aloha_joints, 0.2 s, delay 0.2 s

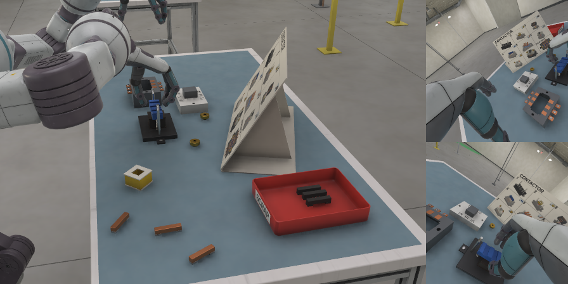R joints 138 4 -90 109 65 -83 87, 589 288 96, 0 1 -100, 93 37 0, 42, tips 21 27 153, 30 90 155, 6 89 154. L joints 25 70 63 115 84 -108 8, 465 627 240, 0 0 -100, -100 0 0, 119, tips 21 14 152, 30 -130 154, 6 -130 154. Torso joints 288. Base. Camera 949 -972 676, -13 86 -49, 99 15 0
[0.437, 1.230, 1.098, 2.014, 1.460, -1.878, 0.143, 1.00, 0.021, 0.014, 0.152, 0.030, -0.130, 0.154, 0.006, -0.130, 0.154, 2.405, 0.075, -1.571, 1.906, 1.128, -1.451, 1.510, 0.36, 0.021, 0.027, 0.153, 0.030, 0.090, 0.155, 0.006, 0.089, 0.154, 0.288, 0.000, 0.000, 0.000]

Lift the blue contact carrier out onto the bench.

[0.437, 1.230, 1.099, 2.015, 1.460, -1.878, 0.143, 1.00, 0.021, 0.013, 0.152, 0.030, -0.130, 0.154, 0.006, -0.130, 0.154, 2.382, 0.074, -1.590, 1.912, 1.098, -1.443, 1.522, 0.36, 0.021, 0.026, 0.153, 0.030, 0.089, 0.154, 0.006, 0.090, 0.154, 0.288, 0.000, 0.000, 0.000]
